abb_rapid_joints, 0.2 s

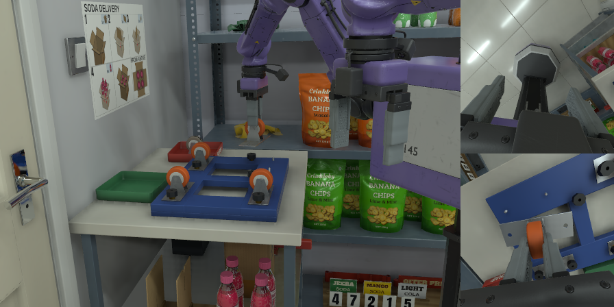R joints 147 1 -86 123 59 -72 -35, 161 -573 169, 1 0 -100, 78 62 1, 20. L joints 143 29 72 112 104 101 -138, 355 47 265, 0 0 -100, 0 -100 0, 94. Torso joints 734. Base. Camera 822 514 447, -45 -85 -28, -88 48 -3
T_ROB_R: MoveAbsJ [147.2,0.5,-86.1,122.7,58.6,-71.7,-35.3], vmax, fine, tool0;
T_ROB_R: g_MoveTo 20.3;
T_ROB_L: MoveAbsJ [142.9,28.9,71.6,112.2,104.4,101.3,-138.2], vmax, fine, tool0;
T_ROB_L: g_MoveTo 94.0;
Set_torso [733.7];
Set_base [0.0,0.0,0.0];

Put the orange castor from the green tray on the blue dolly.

T_ROB_R: MoveAbsJ [148.8,2.9,-86.1,126.5,56.1,-64.4,-50.9], vmax, fine, tool0;
T_ROB_R: g_MoveTo 0.0;
T_ROB_L: MoveAbsJ [142.9,28.8,71.5,112.1,104.4,101.4,-138.4], vmax, fine, tool0;
